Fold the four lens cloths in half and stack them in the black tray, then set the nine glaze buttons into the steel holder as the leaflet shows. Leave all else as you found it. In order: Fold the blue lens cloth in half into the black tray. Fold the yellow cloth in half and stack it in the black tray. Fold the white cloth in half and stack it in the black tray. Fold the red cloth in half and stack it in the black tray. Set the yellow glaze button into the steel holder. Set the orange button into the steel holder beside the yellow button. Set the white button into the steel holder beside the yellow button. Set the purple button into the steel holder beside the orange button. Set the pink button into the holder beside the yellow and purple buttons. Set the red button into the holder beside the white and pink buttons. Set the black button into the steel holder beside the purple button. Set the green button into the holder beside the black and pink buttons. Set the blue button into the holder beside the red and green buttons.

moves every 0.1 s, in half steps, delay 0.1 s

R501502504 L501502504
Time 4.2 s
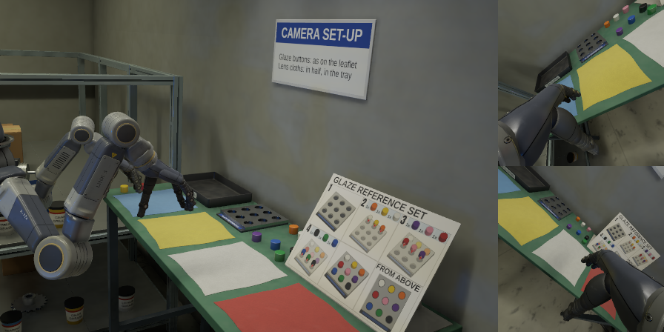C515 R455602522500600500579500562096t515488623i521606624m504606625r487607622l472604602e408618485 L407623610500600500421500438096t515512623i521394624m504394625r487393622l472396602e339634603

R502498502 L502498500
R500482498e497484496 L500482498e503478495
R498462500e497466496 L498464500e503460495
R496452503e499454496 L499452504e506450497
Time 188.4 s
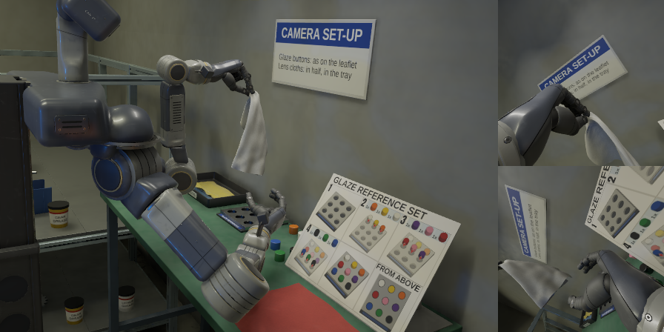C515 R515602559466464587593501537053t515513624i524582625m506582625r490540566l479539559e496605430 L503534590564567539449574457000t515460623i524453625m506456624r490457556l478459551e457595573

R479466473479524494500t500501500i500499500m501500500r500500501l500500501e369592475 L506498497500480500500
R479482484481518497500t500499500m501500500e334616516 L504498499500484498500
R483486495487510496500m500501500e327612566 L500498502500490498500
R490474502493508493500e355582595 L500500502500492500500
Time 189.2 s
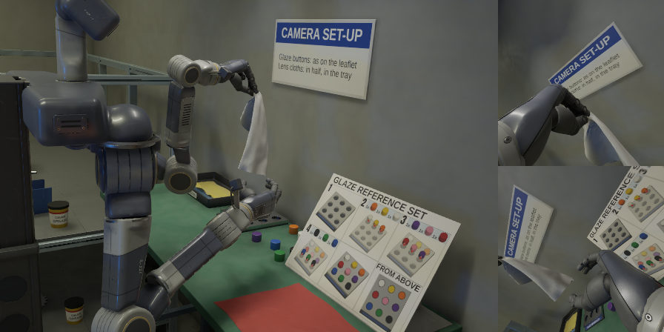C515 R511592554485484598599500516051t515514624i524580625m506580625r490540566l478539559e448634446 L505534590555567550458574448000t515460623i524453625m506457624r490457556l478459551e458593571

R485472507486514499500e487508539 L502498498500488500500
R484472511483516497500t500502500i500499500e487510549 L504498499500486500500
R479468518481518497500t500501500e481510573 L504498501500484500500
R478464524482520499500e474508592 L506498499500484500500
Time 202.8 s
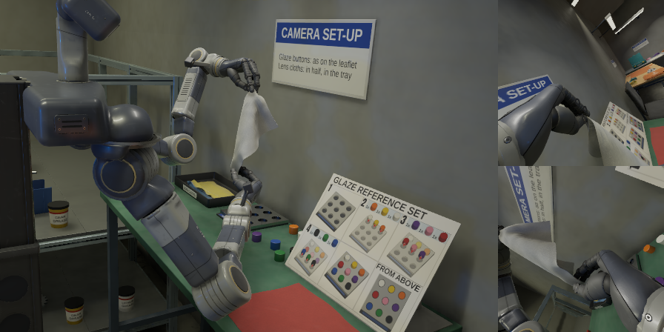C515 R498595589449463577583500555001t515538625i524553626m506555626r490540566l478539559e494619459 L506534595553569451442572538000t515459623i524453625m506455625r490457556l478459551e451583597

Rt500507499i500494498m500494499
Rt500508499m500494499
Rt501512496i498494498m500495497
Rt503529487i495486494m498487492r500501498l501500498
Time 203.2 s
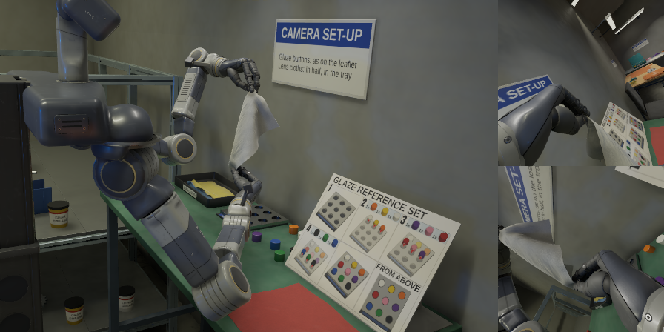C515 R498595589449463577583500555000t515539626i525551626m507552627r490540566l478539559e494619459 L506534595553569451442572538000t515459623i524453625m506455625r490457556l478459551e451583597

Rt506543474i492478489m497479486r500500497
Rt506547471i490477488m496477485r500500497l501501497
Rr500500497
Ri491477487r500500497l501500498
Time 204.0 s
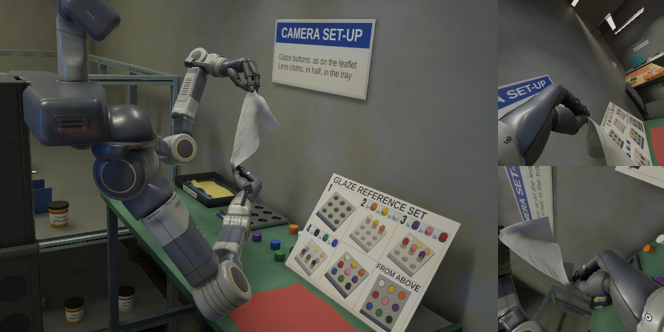C515 R498595589449463577583500555000t514542625i525550625m506551626r490540559l479540554e494619459 L506534595553569451442572538000t515459623i524453625m506455625r490457556l478459551e451583597

Rl500501498
hold
Rr499501499l500501499
hold
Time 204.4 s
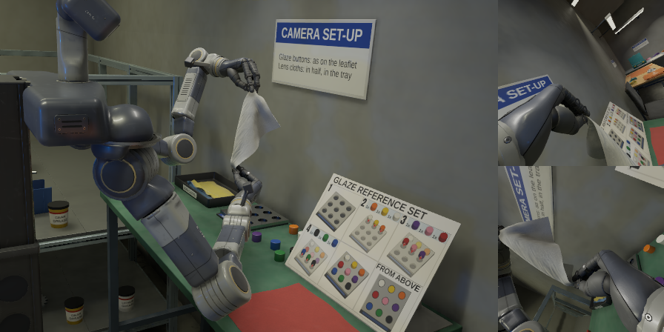C515 R498595589449463577583500555000t514542625i525550625m506551626r490541557l478541552e494619459 L506534595553569451442572538000t515459623i524453625m506455625r490457556l478459551e451583597

Rr500501499e508492501
Rr500502499e516486501
hold
R503494493498502498500e513488494
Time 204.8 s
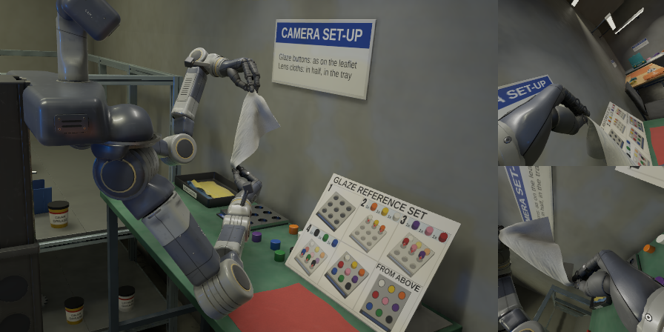C515 R498595589449463577583500555000t514542625i525550625m506551626r490543556l478542551e496618459 L506534595553569451442572538000t515459623i524453625m506455625r490457556l478459551e451583597

R506486487491502496500e511488484
R512476475484504491500e505490471
R518466466479508487500i491477488e499492464
R520460462477508486500
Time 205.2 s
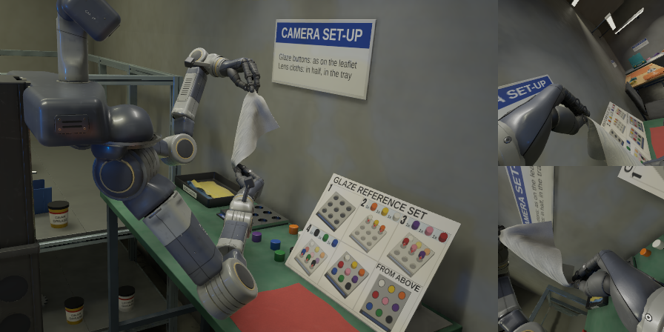C515 R500591585450472582585501553000t514542625i525550625m506551626r490543556l478542551e496616453 L506534595553569451442572538000t515459623i524453625m506455625r490457556l478459551e451583597

R520458462475508486500
R520458464473508485500
R518460464471508485500
R516462467471508485500
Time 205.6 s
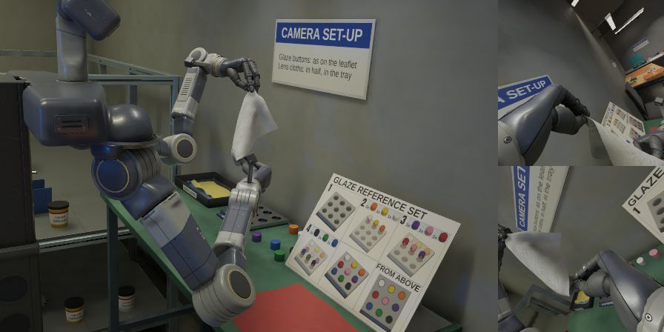C515 R505584577453494588588501547000t514542625i525549625m506551626r490543556l478542551e497614447 L506534595553569451442572538000t515459623i524453625m506455625r490457556l478459551e451583597

R517462470473510485500
R514464475474510482500
R510466478476506480500
R511466480480502477500
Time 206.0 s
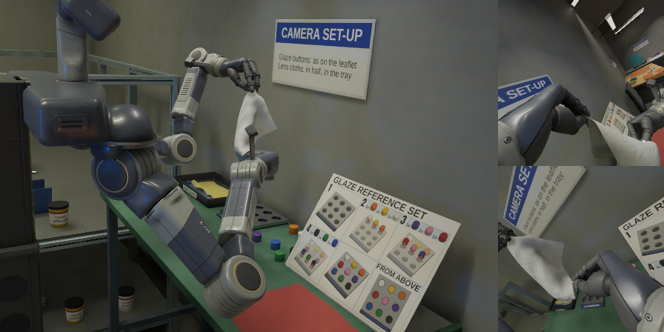C515 R509577571460518590591499541000t514543625i525549625m506551625r490543556l478542551e504605446 L506534595553569451442572538000t515459623i524453625m506455625r490457556l478459551e451583597

R511466482483500473500
R509468482485500472500
R509470484485500472500e530432484
R507470484484498470500e526428485
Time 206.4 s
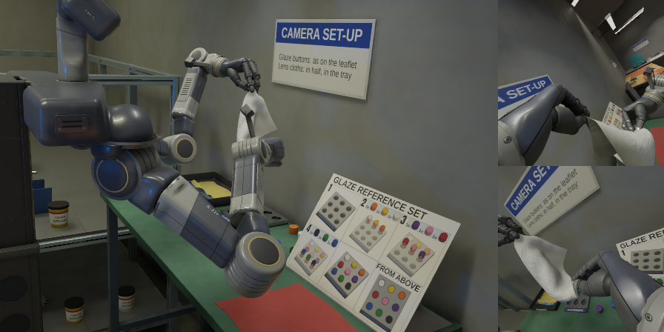C515 R512571567466537587590487541000t514543625i525549625m506551625r490543556l478542551e511591442 L506534595553569451442572538000t515459623i524453625m506455625r490457556l478459551e451583597

R507470484484498470500
R507470484484498470500
R507470484485498472500
R508472486485498472500
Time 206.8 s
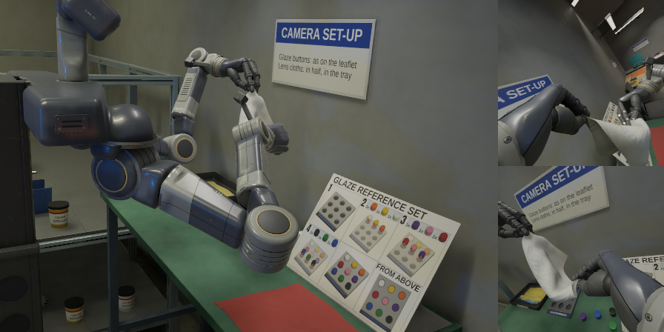C515 R514565564475554581585472545000t514544624i525549625m506551626r490543556l478542551e515577440 L506534595553569451442572538000t515459623i524453625m506455625r490457556l478459551e451583597

R506472487484498470500
R504472489484500470500e506438497
R504474489485500472500
R503476491485498472500
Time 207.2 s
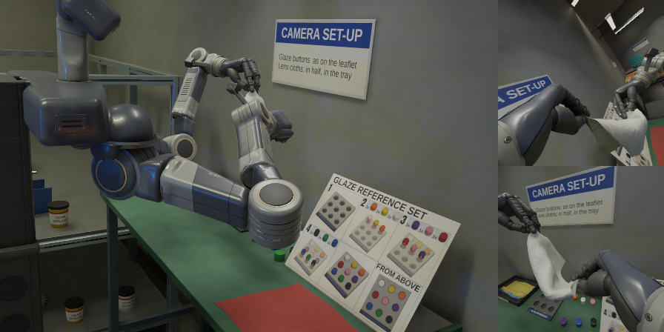C515 R517560561488567573577460550000t514544624i525549625m506551626r490543556l478542551e516564438 L506534595553569451442572538000t515459623i524453625m506455625r490457556l478459551e451583597

R503476491485498472500m498476484
R503476491484498470500
R501478494484498470500
R499480496484498470500e496454503
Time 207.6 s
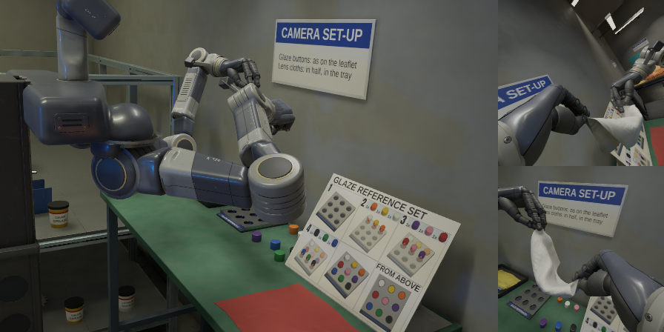C515 R519555559502576564567451556000t514544624i525549625m506552626r490543556l478542551e516554438 L506534595553569451442572538000t515459623i524453625m506455625r490457556l478459551e451583597

R499480496485498472500e497464509
R500482498487500472500e503484518
R498482498487500474500e509498525
R498486500488498478500e510506523
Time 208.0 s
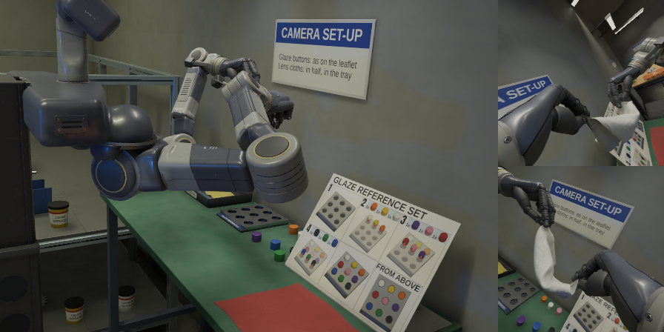C515 R519551558519581556555444562000t514545624i525549625m506552626r490543556l478542551e516549441 L506534595553569451442572538000t515459623i524453625m506455625r490457556l478459551e451583597

R498490500491498483500e508506519
hold
R498498500499500496500
hold
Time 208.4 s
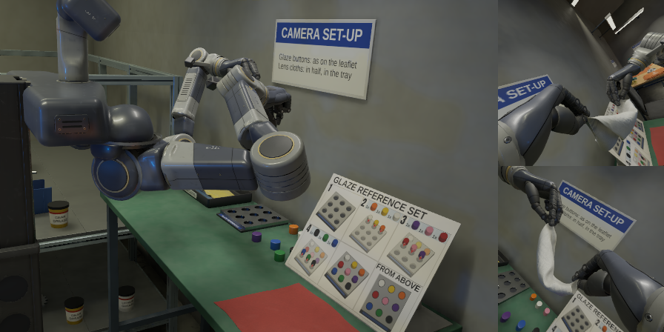C515 R520550558526582551549443566000t514545624i525549625m506552626r490543556l478542551e517550443 L506534595553569451442572538000t515459623i524453625m506455625r490457556l478459551e451583597

R496500499
hold
hold
Li491520489
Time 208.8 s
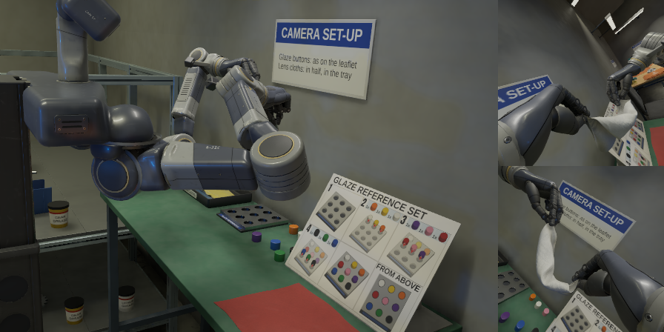C515 R520550558526582551549443566000t514545624i525549625m506552627r490543556l478542551e517550443 L506534595553569451442572538000t515459623i524453625m506455625r490457556l478459551e451583597

Lt504471484i495513493m498511491r500500502l500500501
Lt501494496i499495499m500492498r500501504l501502505
Lt500514501i501481501m501480500r500502508
Lt500520502i501480500m501476502r500501505l501502506
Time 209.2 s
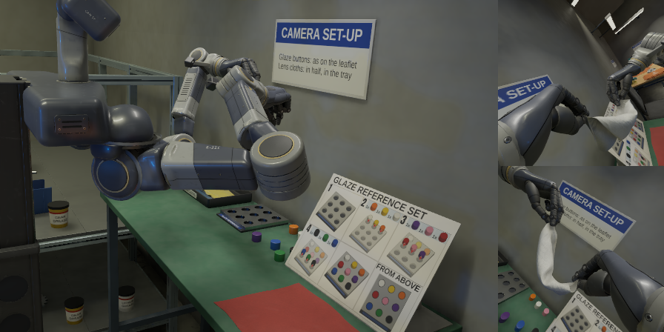C515 R520550558526582551549443566000t513545624i525549625m506552627r490543556l478542551e517550443 L506534595553569451442572538000t516457622i524447625m506450623r490458559l478460554e451583597

Lt499522503i499482500m500480502
Lt500509501i499492500m499492500r500500502l500500503
Li500499500m499500499r500500502
Li500501500m500501500r500500502
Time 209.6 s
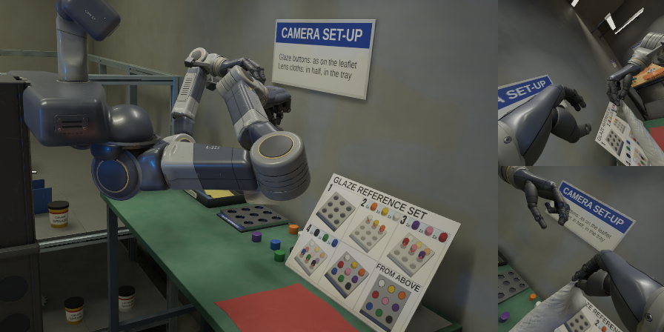C515 R520550558526582551549443566000t513545624i525549625m506552627r490543556l478542551e517550443 L506534595553569451442572538035t515478624i523428625m506428625r490459564l479461559e451583597

L492504503496498503500e493508505
L485512509492496503500t500503500i500497500m500497500r500501501e484518513
L477522516487494506500e475532517
L469530522481492509500t500503500i500497500m500497500e468542516
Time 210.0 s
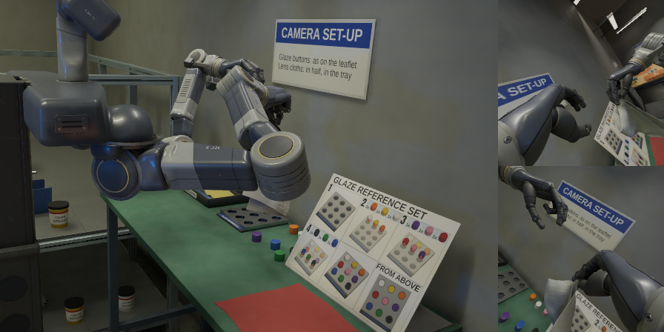C515 R520550558526582551549443566000t513545624i525549625m506552627r490543556l478542551e517550443 L504536596553568449440572535036t515478624i524428625m506427625r490460566l479461559e448587599

L467536522477490510500t500504500i500497500m500497500e462548515
L469540518478490512500i500497500m500497500e459552511
L475542509478490512500t500503500i500497500m500497500e467552498
L482544499476488513500t500502500
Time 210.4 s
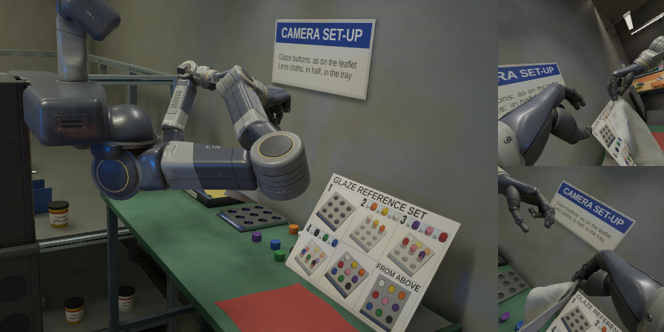C515 R520550558526582551549443566000t514545624i525549625m506552627r490543556l478542551e517550443 L498544601551564443432571518044t515482624i524424625m506424625r490460566l479461559e440598601

L486544492476488513500
L486546490476490513500
L486548492478490512500
L486550492478490512500
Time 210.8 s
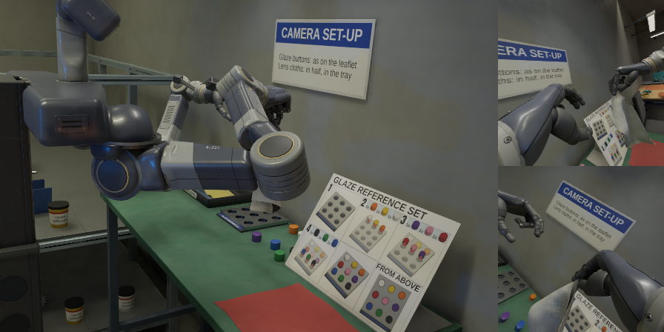C515 R520550558526582551549443566000t513545624i525549625m506552627r490543556l478542551e517550443 L495554599551557436424566499046t515484624i524423625m506422625r490460566l479461559e435609595

L486552490476490513500
L486552490476488513500
L488552490478488512500
L490554490478490512500
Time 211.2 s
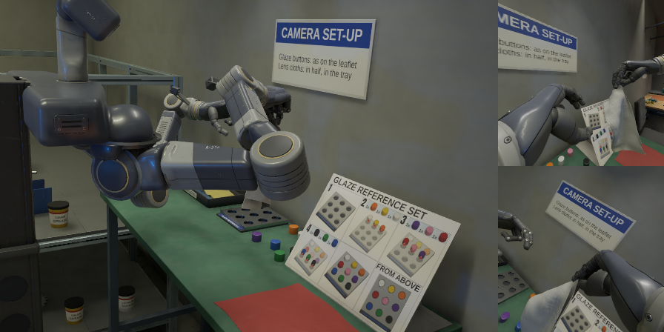C515 R520550558526582551549443566000t513545624i525549625m506552627r490543556l478542551e517550443 L492565597552550431420556481046t515484624i524423625m506422625r490460566l479461559e429619586

L490556492476490513500
L488554492476490513500
L490554490478490512500
L492556489478488512500
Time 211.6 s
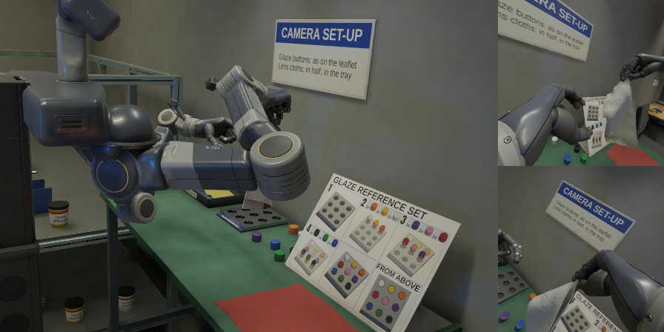C515 R520550558527582551549443566000t513545624i525549625m506552626r490543556l478542551e517550443 L491577595553542426417544465046t515484624i524423625m506422625r490460566l479461559e421627577

L492556491478488512500
L492556491476490513500
L496556489476490513500
L501556484478488512500
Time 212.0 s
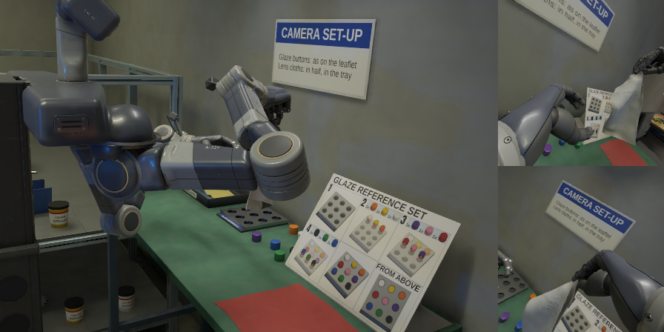C515 R520550558526582551549443566000t513545624i525549625m506552627r490543556l478542551e517550443 L490589593556534424417528452046t515484624i524423625m506422625r490460566l479461559e411633568

L504556479478488512500
L506558475475490511500
L508556474477490510500
L508552474480490512500
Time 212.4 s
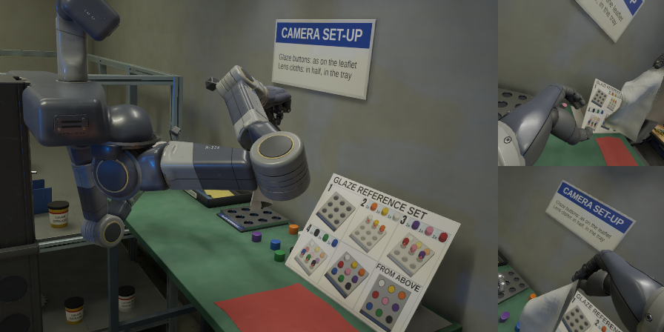C515 R520550558526582551549443566000t513545624i525549625m506552627r490543556l478542551e517550443 L491602589559525424420512441046t515484624i524423625m506422625r490460566l479461559e400636559

L506540479483492509500
L503528485489494506500
L501514492
hold
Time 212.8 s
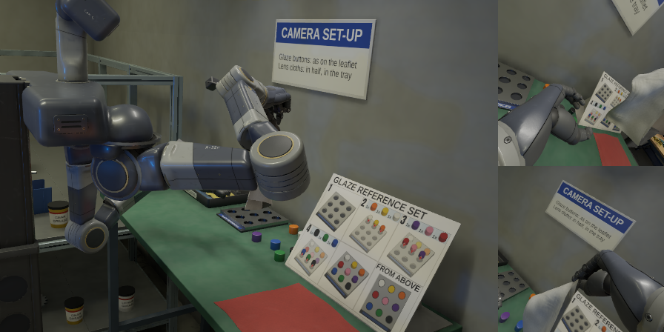C515 R520550558526582551549443566000t513545624i525549625m506552627r490543556l478542551e517550443 L493610585562521425423500436046t515484624i524423625m506422625r490460566l479461559e394637555

L498500500500500500500
hold
hold
L498498498
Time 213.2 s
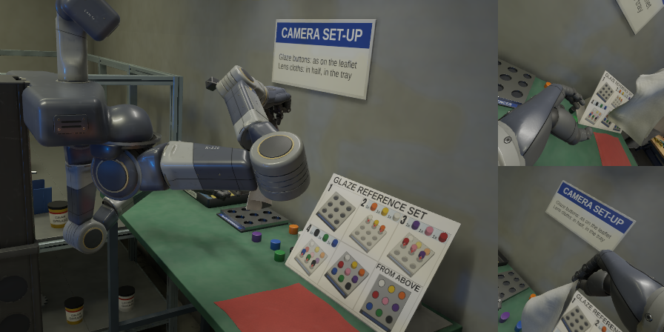C515 R520550558526582551549443566000t513545624i525549625m506552627r490543556l478542551e517550443 L493610585562521425423500436046t515484624i524423625m506422625r490460566l479461559e394637555

hold
hold
hold
hold
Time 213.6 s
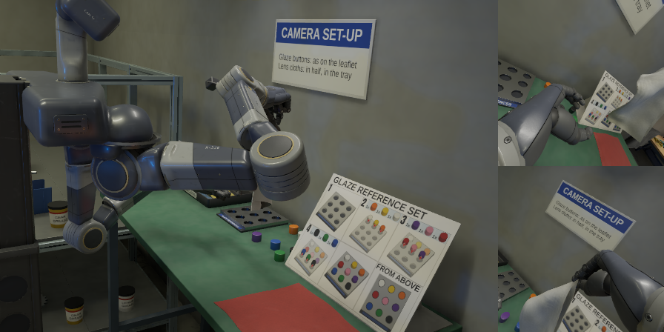C515 R520550558526582551549443566000t513545624i525549625m506552627r490543556l478542551e517550443 L493610585562521425423500436046t515484624i524423625m506422625r490460566l479461559e394637555

hold
hold
hold
hold
